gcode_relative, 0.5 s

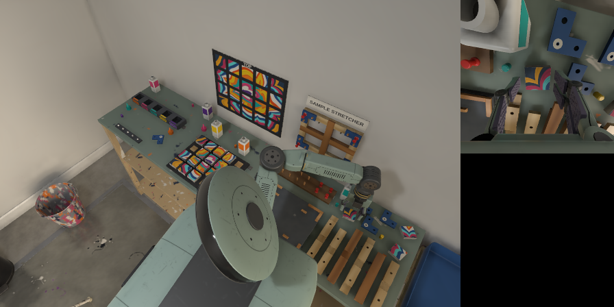R 669 -238 40, 0 0 -100, 6 -100 0, 62. Base. Camera -84 -145 1162, 52 36 -77, 53 -85 -4

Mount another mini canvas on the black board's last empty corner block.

G91 G1 X0.1 Y-1.6 Z-14.6 A0.0 B0.0 C0.0 S42.3
